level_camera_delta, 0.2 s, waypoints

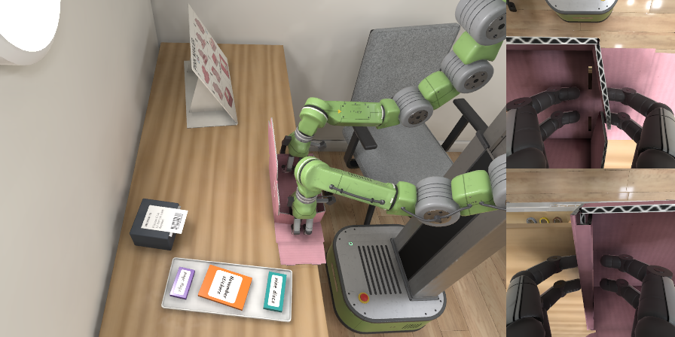R 166 961 776, -22 98 -1, 5 0 -100, 25, tips 19 -21 130, 18 20 130, -18 20 130, -18 -20 130. L 189 979 561, -1 100 0, 4 0 -100, 27, tips 18 22 128, 18 -21 128, -18 -22 128, -18 22 128. Base. Camera 976, 4 79 62, 100 -5 0

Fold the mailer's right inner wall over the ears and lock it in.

R500501500501500481496t500505501i500498501m500498501r500502501 L502510499500500499507t500503502i500496503m500498502r500503502 B500500500
